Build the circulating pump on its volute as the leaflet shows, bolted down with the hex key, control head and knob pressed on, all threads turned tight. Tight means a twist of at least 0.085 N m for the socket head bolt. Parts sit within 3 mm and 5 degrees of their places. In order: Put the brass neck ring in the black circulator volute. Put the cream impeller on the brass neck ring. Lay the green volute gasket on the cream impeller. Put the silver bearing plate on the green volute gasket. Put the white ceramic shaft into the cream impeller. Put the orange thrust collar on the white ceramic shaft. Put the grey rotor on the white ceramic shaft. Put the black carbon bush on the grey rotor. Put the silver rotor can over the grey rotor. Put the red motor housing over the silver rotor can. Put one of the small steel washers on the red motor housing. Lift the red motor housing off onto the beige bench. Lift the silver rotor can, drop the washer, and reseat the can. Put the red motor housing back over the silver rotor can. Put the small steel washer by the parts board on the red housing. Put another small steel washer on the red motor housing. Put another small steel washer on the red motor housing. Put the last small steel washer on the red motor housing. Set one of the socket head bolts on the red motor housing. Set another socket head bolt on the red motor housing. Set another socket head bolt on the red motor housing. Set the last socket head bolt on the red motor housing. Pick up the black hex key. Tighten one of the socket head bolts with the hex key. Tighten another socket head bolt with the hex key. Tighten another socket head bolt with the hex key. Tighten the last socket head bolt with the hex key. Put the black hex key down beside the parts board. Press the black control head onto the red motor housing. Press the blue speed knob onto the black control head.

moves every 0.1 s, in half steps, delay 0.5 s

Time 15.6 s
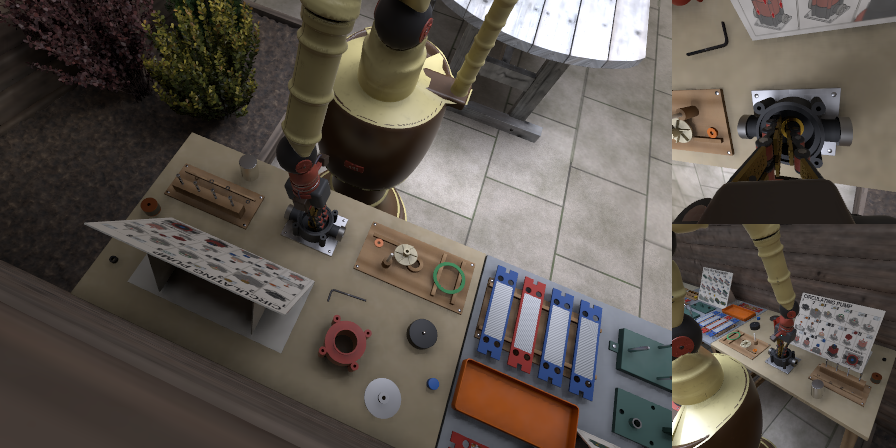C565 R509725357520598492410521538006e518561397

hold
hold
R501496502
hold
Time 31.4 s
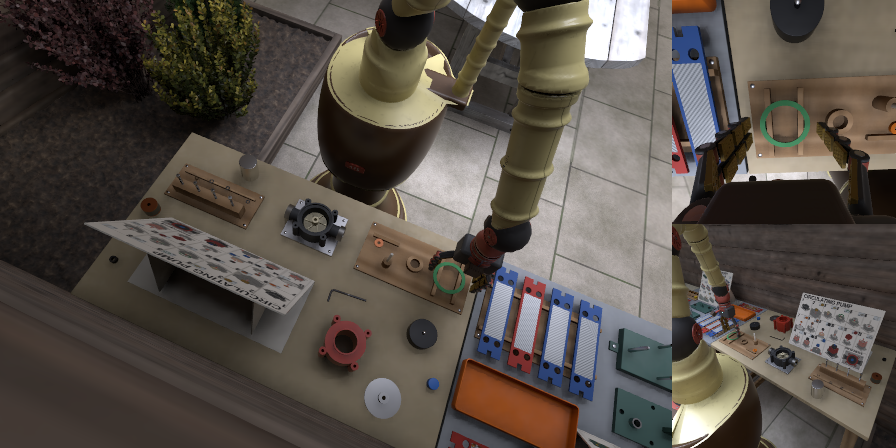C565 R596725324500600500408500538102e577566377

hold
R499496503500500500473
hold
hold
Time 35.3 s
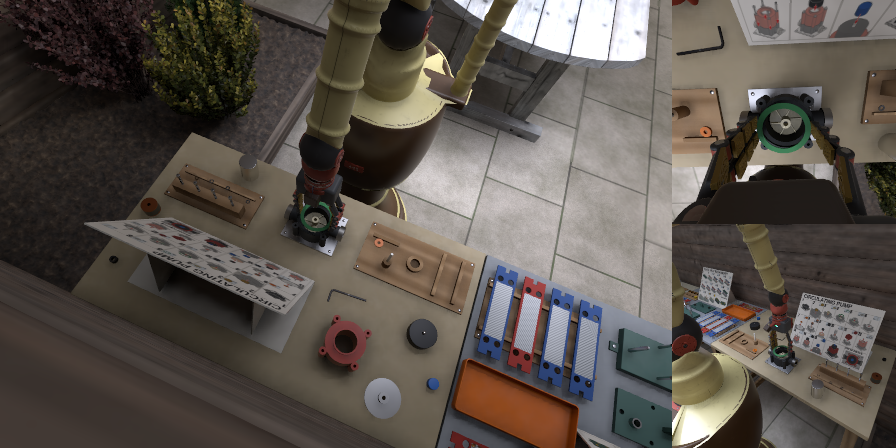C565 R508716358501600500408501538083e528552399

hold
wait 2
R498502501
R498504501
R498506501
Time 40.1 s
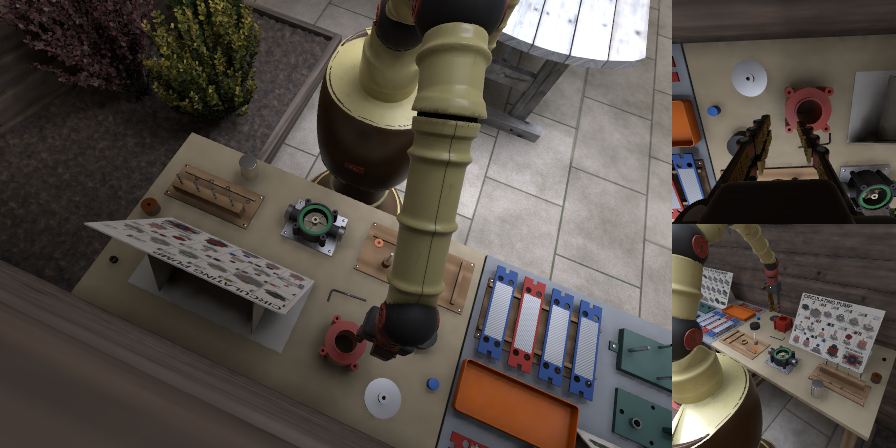C565 R541704275499600501408499538042e546571363

R503548485
R498528496
R497512504
hold
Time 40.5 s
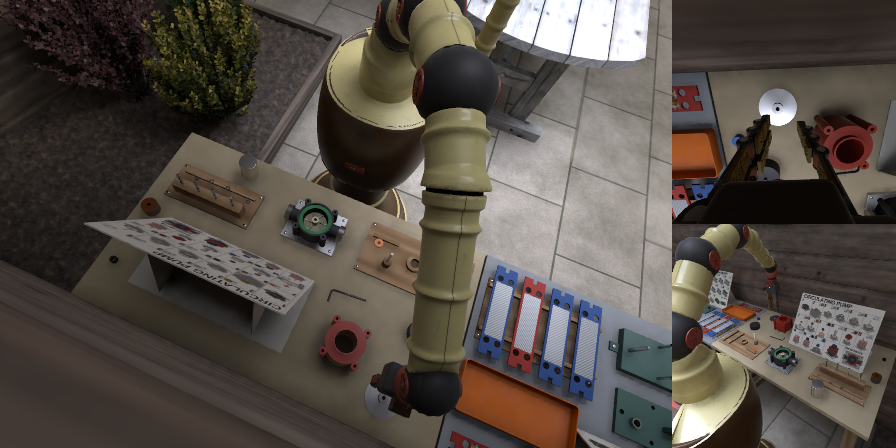C565 R549714254499600501408499538042e550590348

R499498503
hold
hold
hold
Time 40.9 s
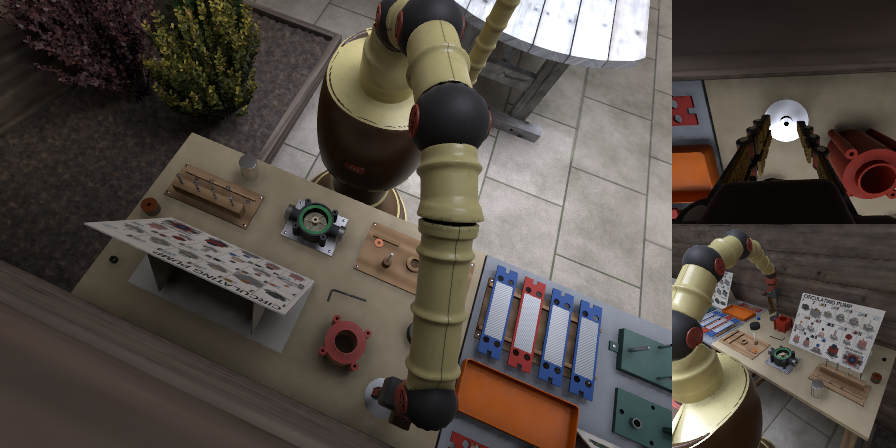C565 R551724251499600500408499538042e551601343

hold
hold
hold
hold
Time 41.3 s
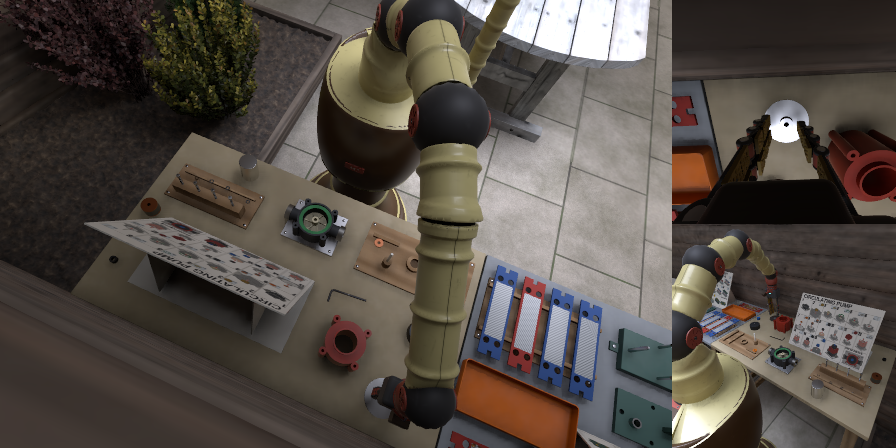C565 R551724251500600500408500538042e551601343

R500494504
hold
hold
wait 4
R494510506
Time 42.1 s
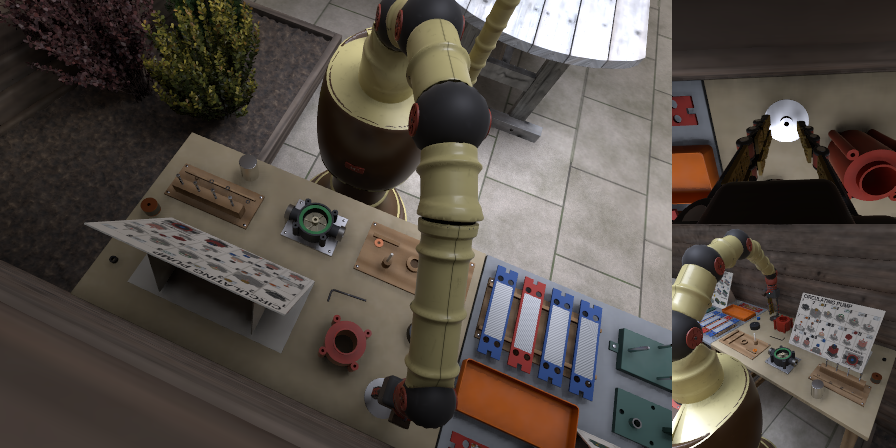C565 R551724251500600500408500538042e551601343

R491524509499502498500
R491530509
R496524505500500500500
R499512503
hold
R499494503
R497496504500500500470
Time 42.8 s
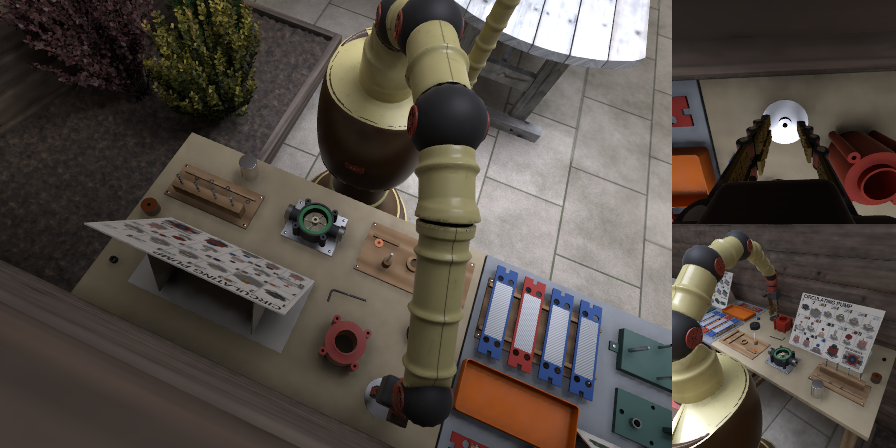C565 R550727252500600500408500539042e550602343

R499496503
hold
hold
hold
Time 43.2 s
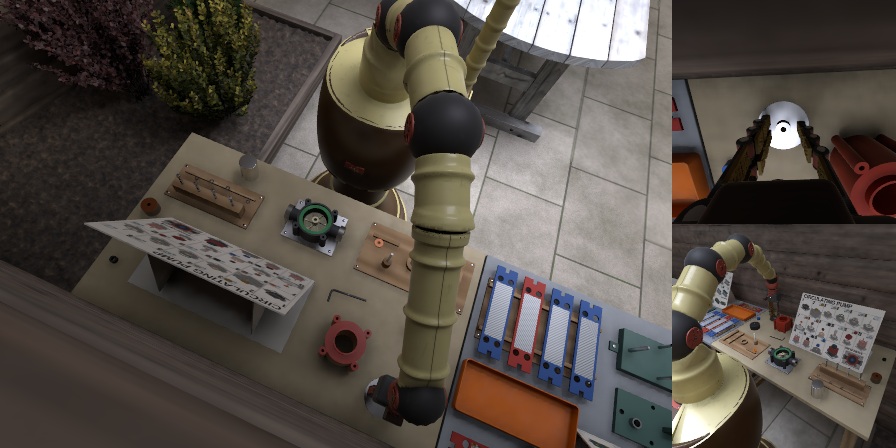C565 R550730252500600500408500539042e550605342

hold
hold
hold
hold
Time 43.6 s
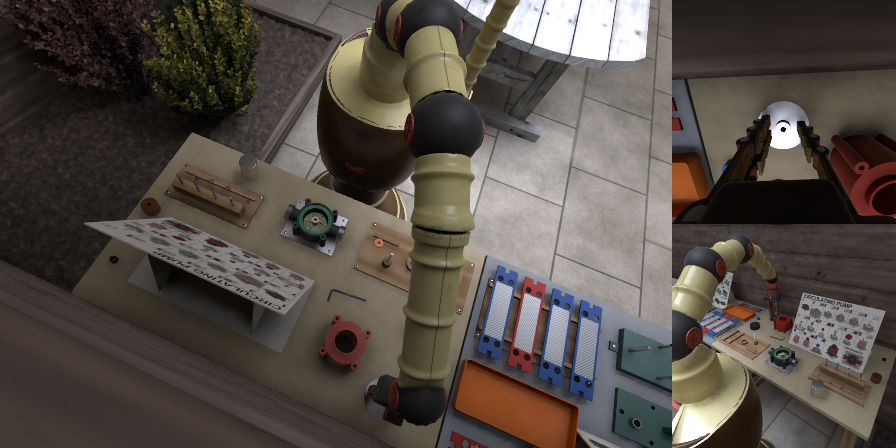C565 R550731252500600500408500539041e550605342

hold
hold
hold
hold
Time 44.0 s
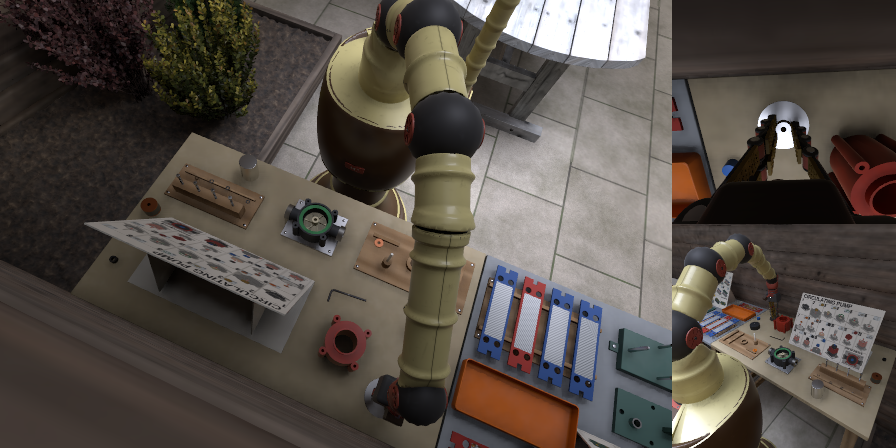C565 R550730252500600500408500539022e550605342

hold
R497480504
R498460505
R494428514
R489406531
R477398555
R468406580
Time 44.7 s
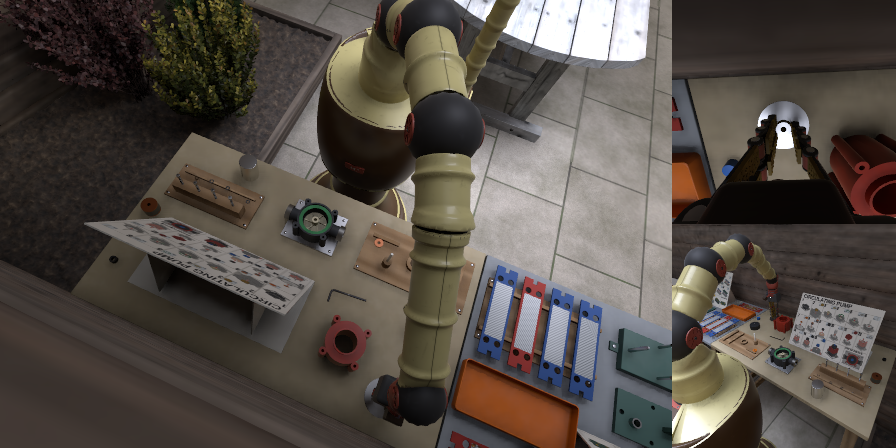C565 R550730252500600500408500539021e550605342

R460428600
R456446609
R453466617
R453476617
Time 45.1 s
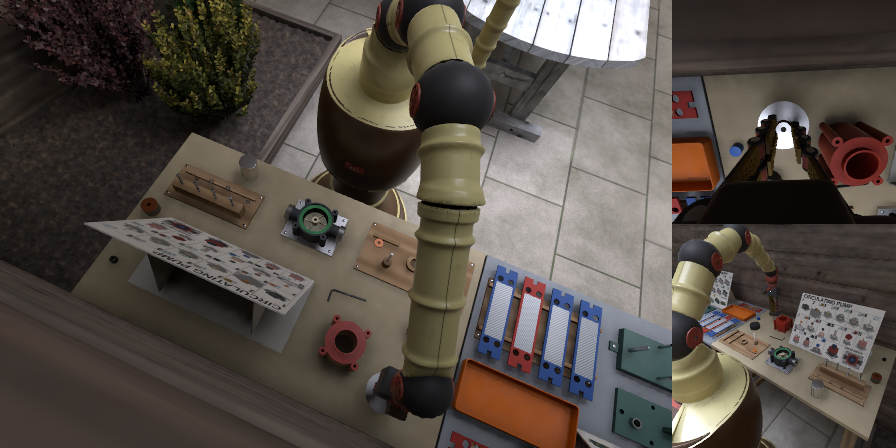C565 R548716255500600499408500539021e550594347

R453488620
R452494620
R452502623
R452506620
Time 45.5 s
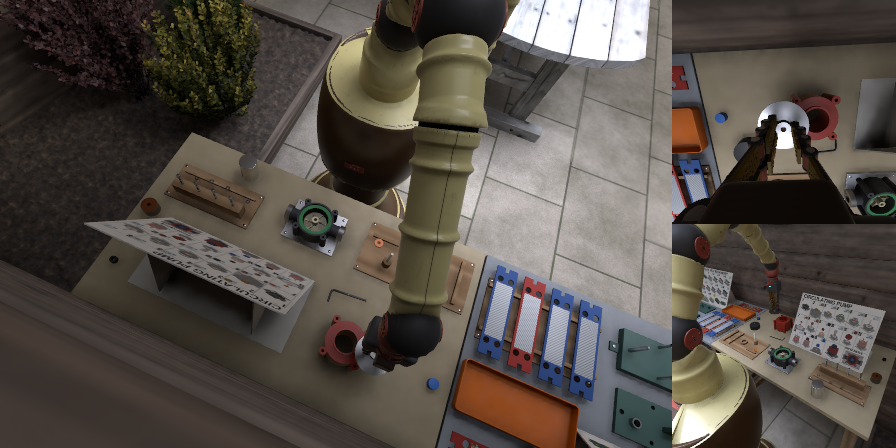C565 R540703276500600499408501539021e546573361

R453510622
R452514620
R452518620
R452522618
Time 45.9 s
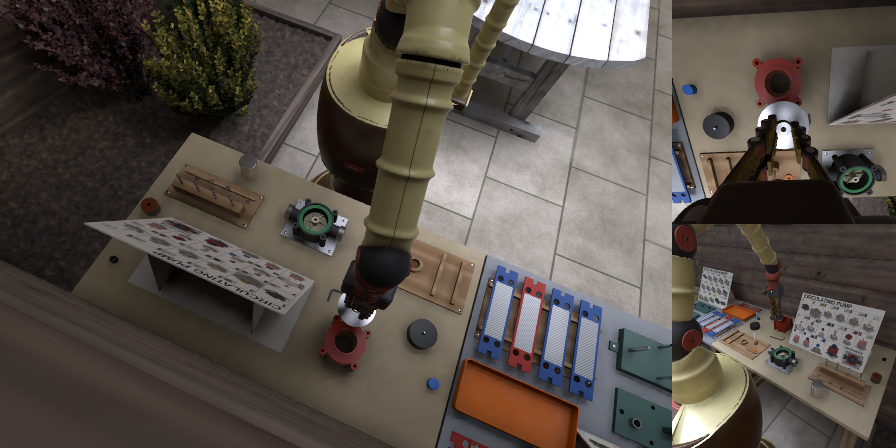C565 R530701300500600499408501539021e542560376

R452524616
R457526611
R463522597
R469520578
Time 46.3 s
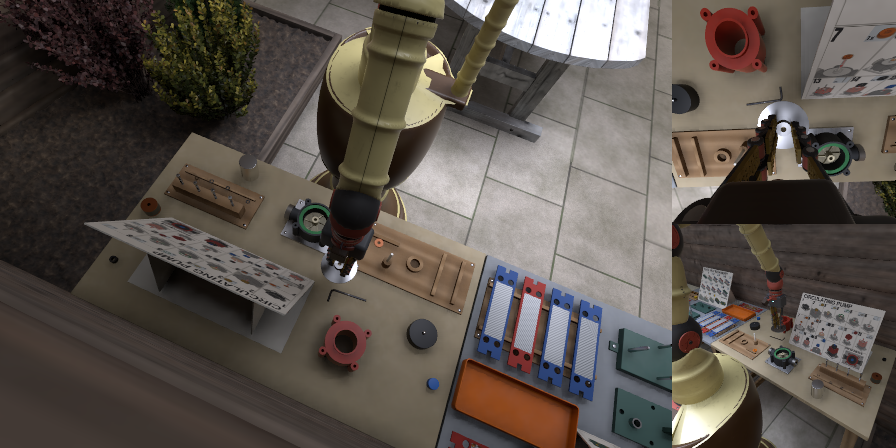C565 R520704325500600499408501539021e537553389

R478514552
R486508534
R494500514
R499498507
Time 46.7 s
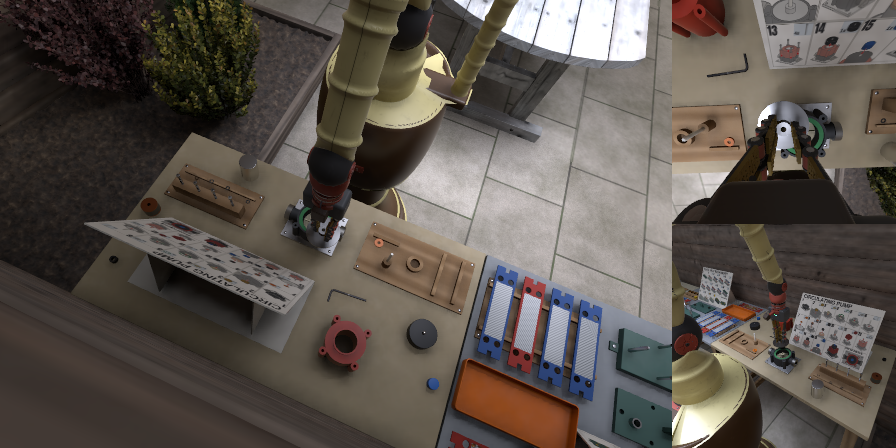C565 R511710348501600499408501539021e532551398

hold
hold
hold
hold
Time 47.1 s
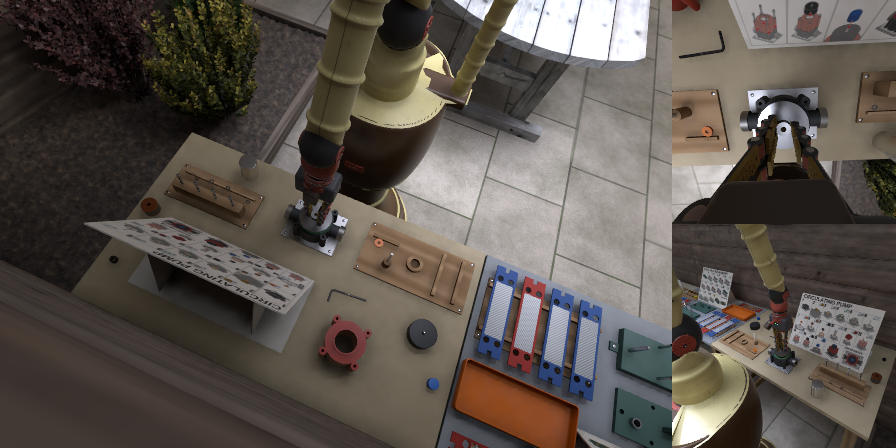C565 R507713358500600500408500539021e529551402

hold
R498498501
hold
hold
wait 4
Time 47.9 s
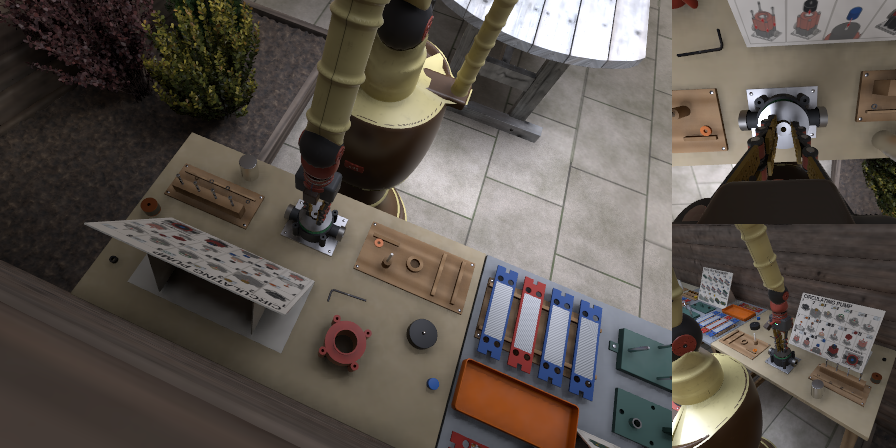C565 R507713358500600500408500539021e529551402

R501498502
R502500504
R502504504
R502506504
R501506502
R498506501
R498506501
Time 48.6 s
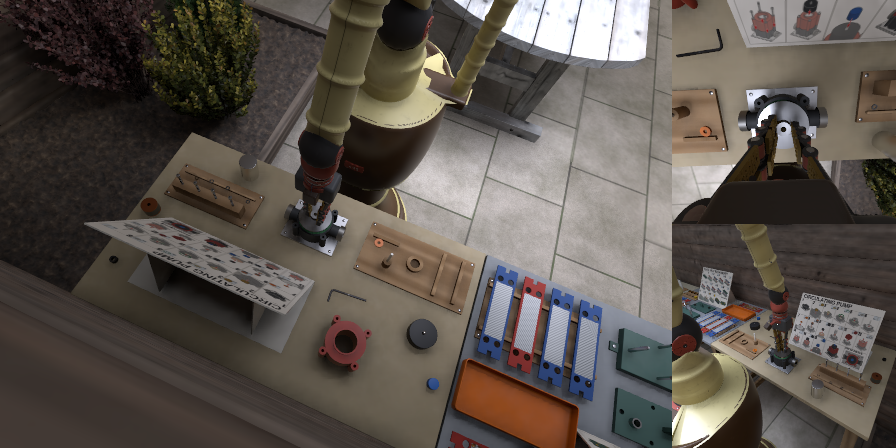C565 R507713358500600500408500539021e529551401

R499504503
R499502503
hold
R499496503
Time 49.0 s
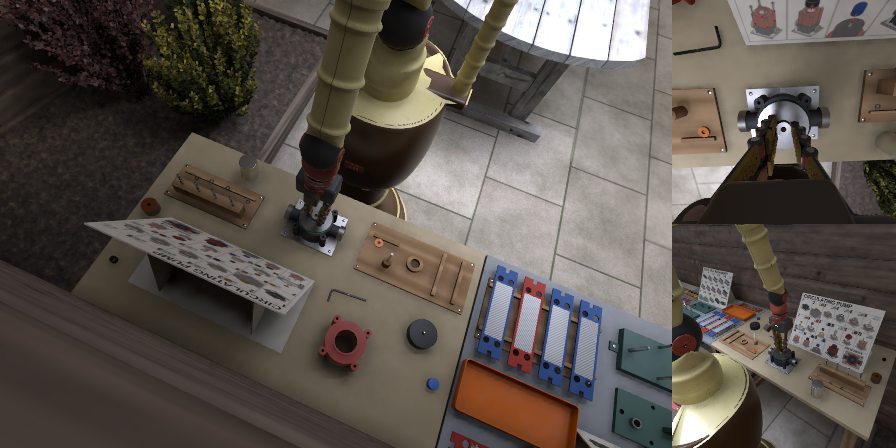C565 R508715358500600500408500539021e528552400

hold
hold
hold
hold
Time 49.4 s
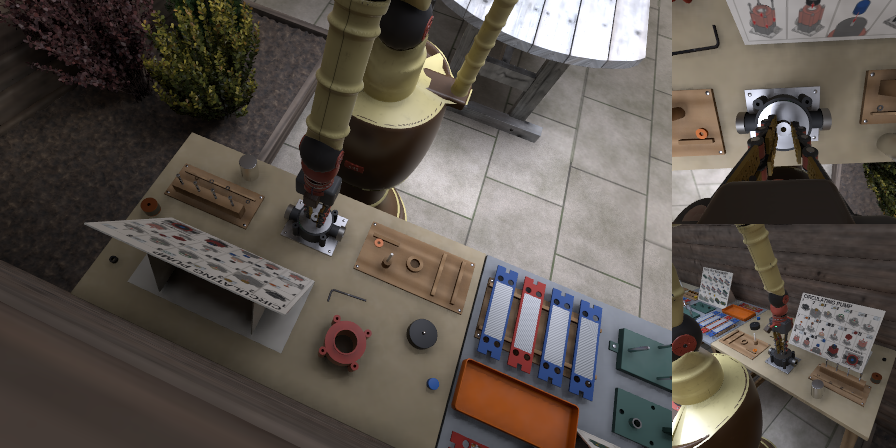C565 R508717358500600500408500539021e528553399

hold
R501498502500500500510
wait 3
R499496503
hold
hold
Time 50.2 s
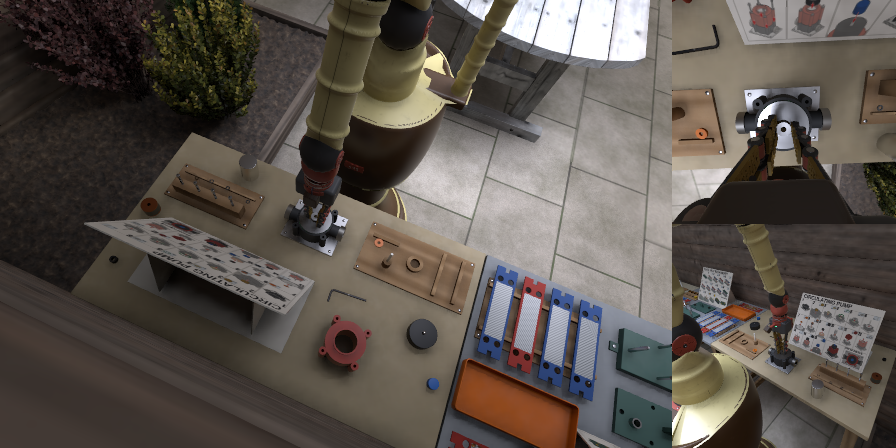C565 R508717358500600500408500539021e528553399

hold
hold
hold
hold
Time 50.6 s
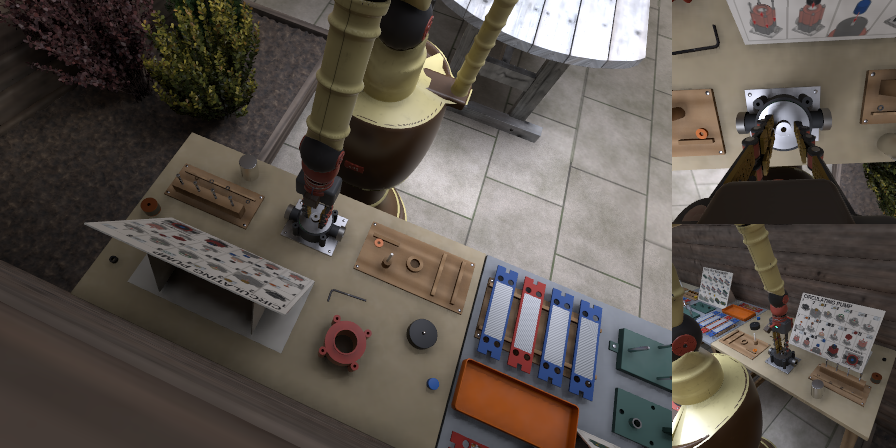C565 R508717358500600500408500539032e528553399

R499484503
R503468501
R521452489
R545448478500500500492
R574454461
R595464448499500498500
R604476440
R606484440
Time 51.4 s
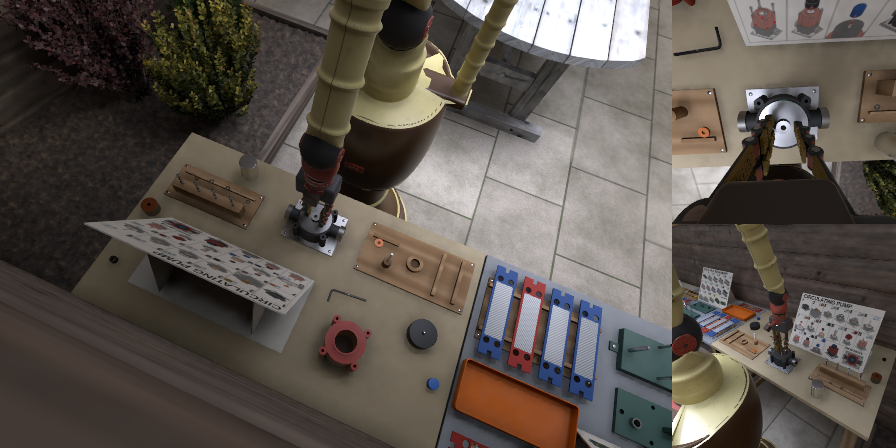C565 R508714358500600500408500539031e529551401

R605494442
R602502444
R588508453
R571510463
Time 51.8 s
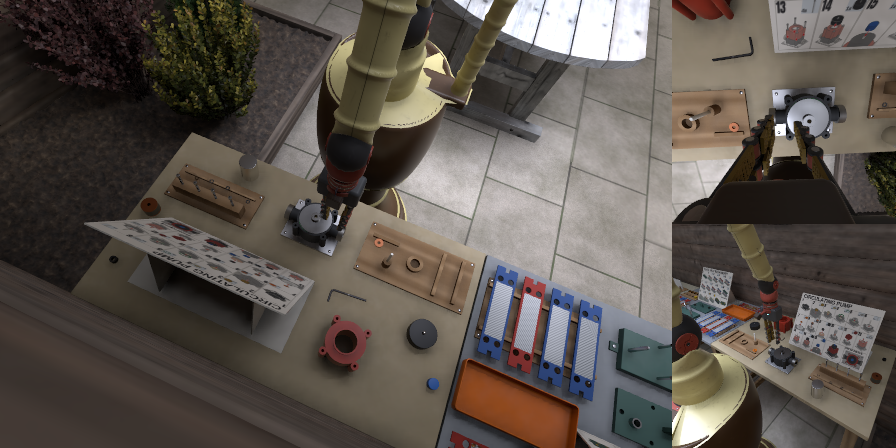C565 R521705350499600500408499539029e538547404

R546510476
R527508486
R510504497
hold
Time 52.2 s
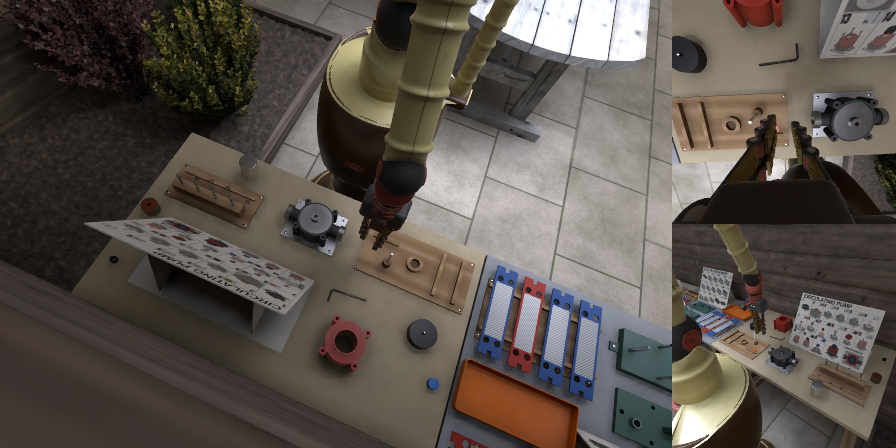C565 R543703337499600500408499539023e548548398

hold
hold
R501498502
hold
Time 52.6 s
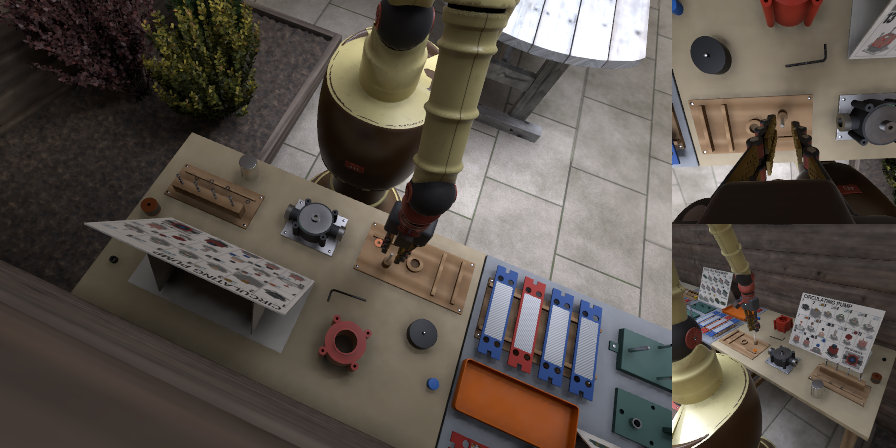C565 R554706331499600500408499539023e553551393

hold
hold
R498506501
R498518501
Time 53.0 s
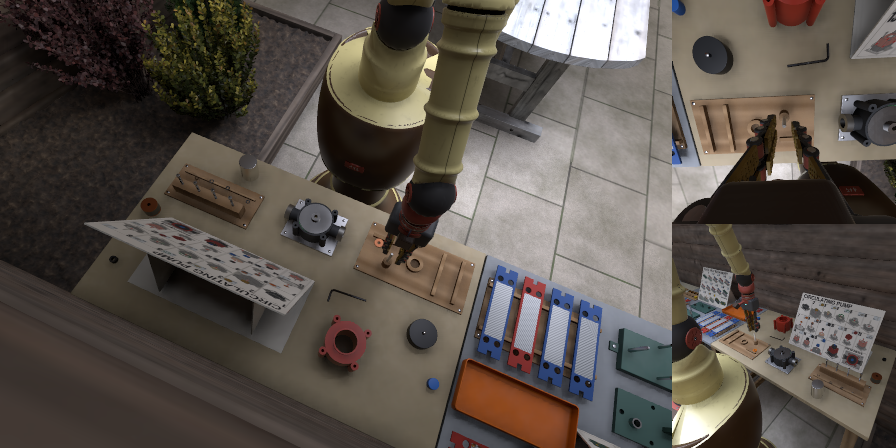C565 R555706331500600500408500539023e553551392

R499532503
R499538503
R500532504
R500520504
R499506503
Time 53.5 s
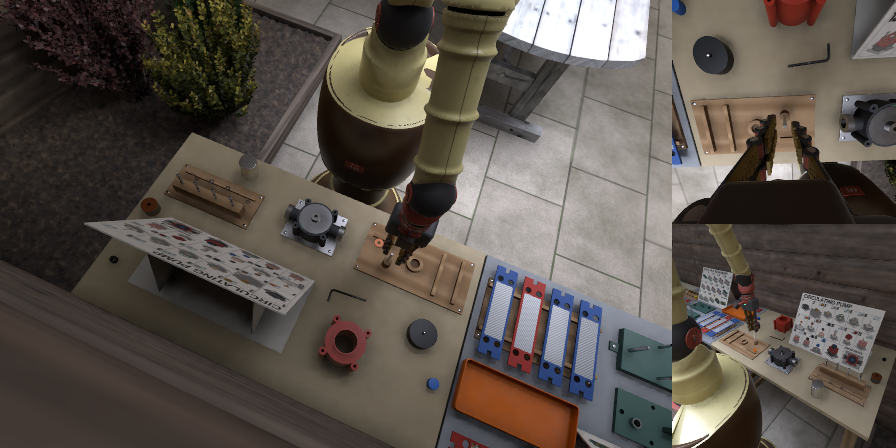C565 R555707331500600500408500539024e553552392

hold
hold
R499496503500500500476
hold
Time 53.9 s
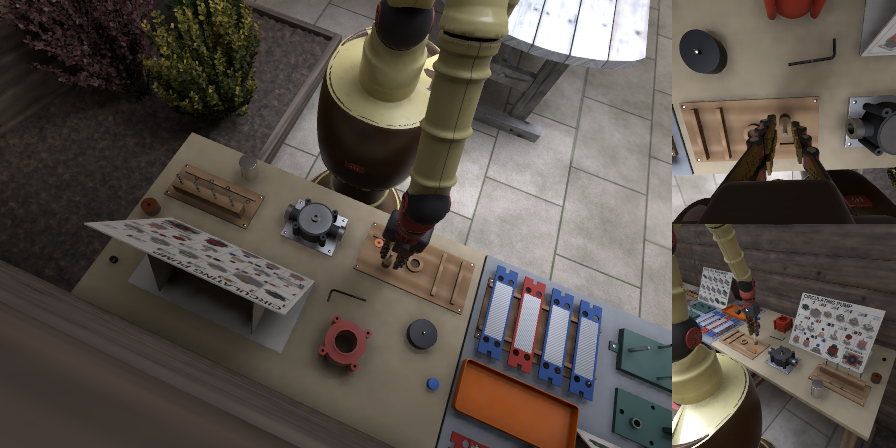C565 R555715331500600500408500539023e553556387

hold
hold
hold
hold
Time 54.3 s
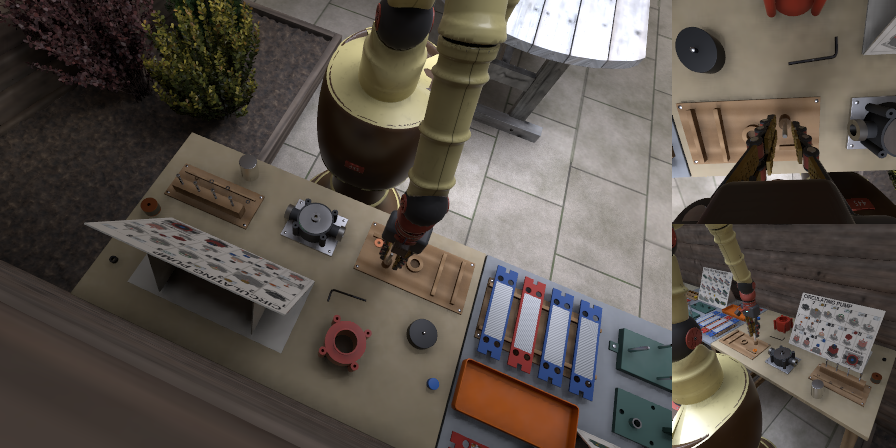C565 R555716331500600500408500539023e553556386

hold
hold
hold
hold
hold
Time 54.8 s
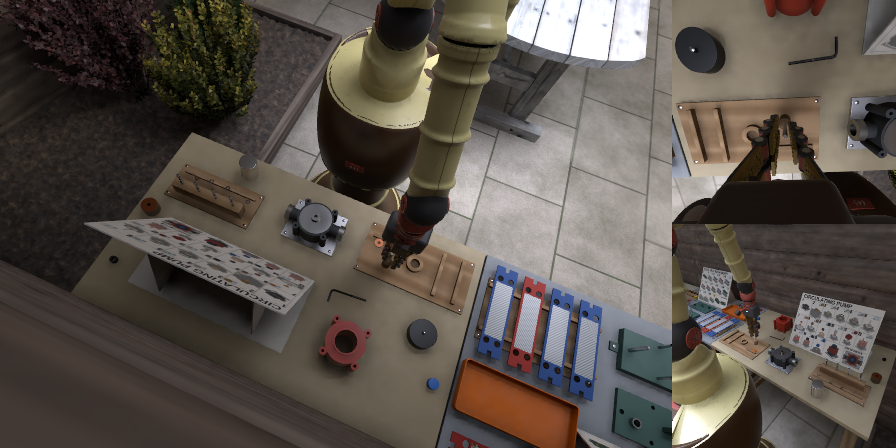C565 R555716331500600500408500539010e553556386

hold
hold
hold
R499480503
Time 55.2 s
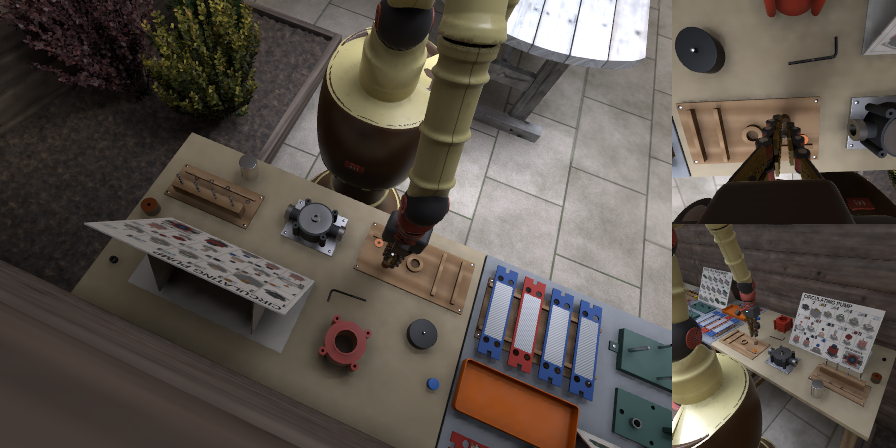C565 R555716331500600500408500539006e553556386

R497460504
R492440506
R480430513
R445434529
R412444547
R389458559
R381470565
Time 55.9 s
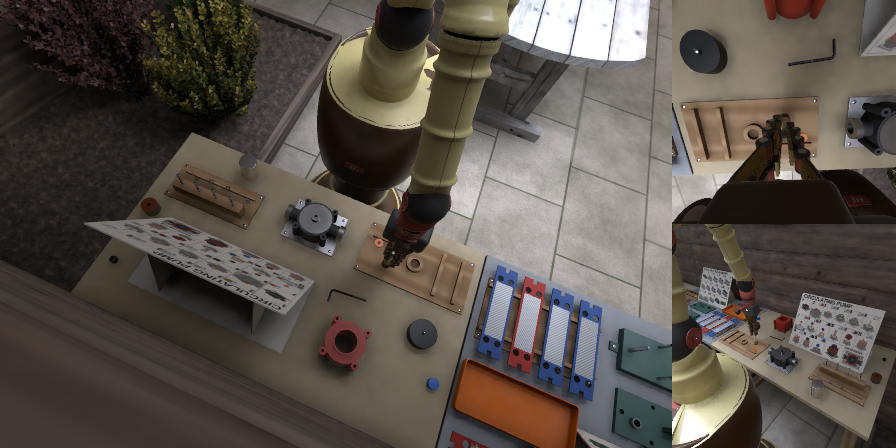C565 R555712331500600500408500539006e553554389

R381484565
R384494563
R397502557
R415508549
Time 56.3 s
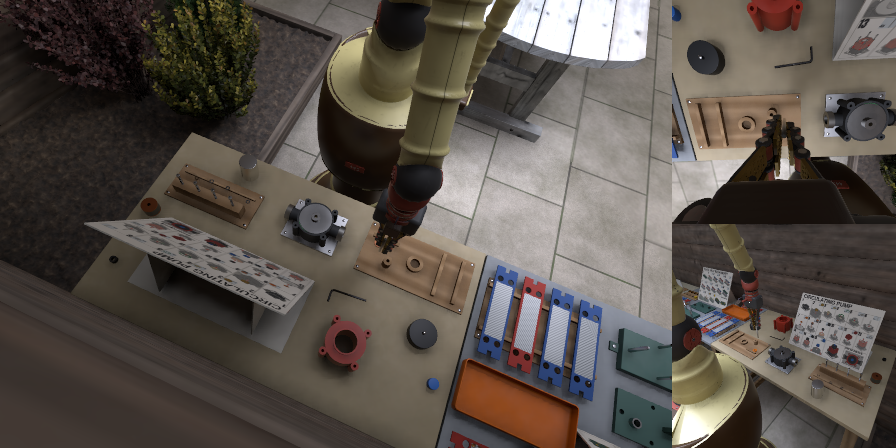C565 R545700336501600499408501539006e548546400

R442512535
R464510521
R483506511
hold
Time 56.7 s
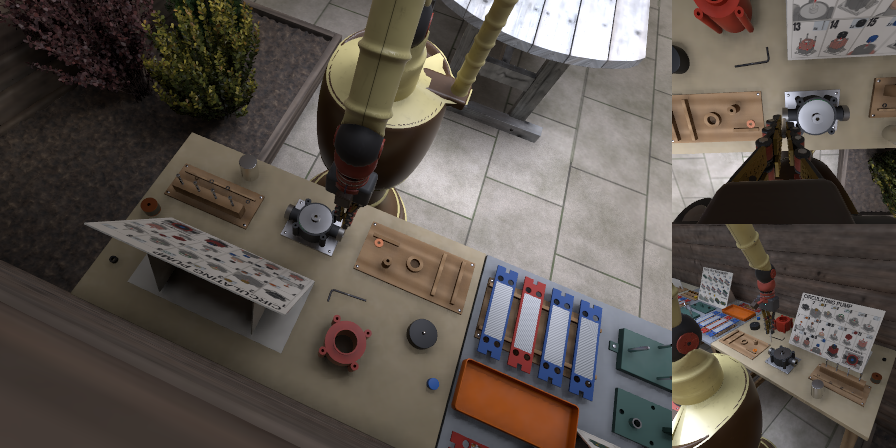C565 R521695349502600499408502539006e539543410

hold
hold
hold
hold
